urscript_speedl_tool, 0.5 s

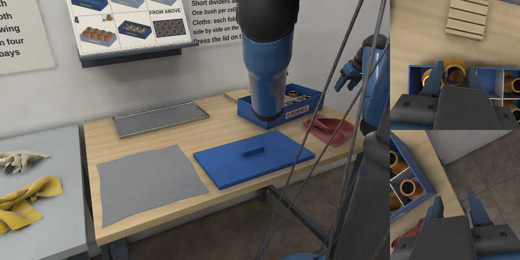R 617 390 1068, -6 87 49, 99 0 13, 48. L 259 367 1115, -20 87 46, 92 0 40, 44. Base. Camera 500, -2 47 88, 100 5 0

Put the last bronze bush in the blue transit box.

speedl(in_tool([0.000, 0.000, 0.000, 0.00, 0.00, 0.00]), a=5) # right
rq_move(124) # right
speedl(in_tool([-0.023, 0.179, -0.015, -0.01, 0.01, 0.01]), a=5) # left
rq_move(164) # left
set_base([0.000, 0.000, 0.000])
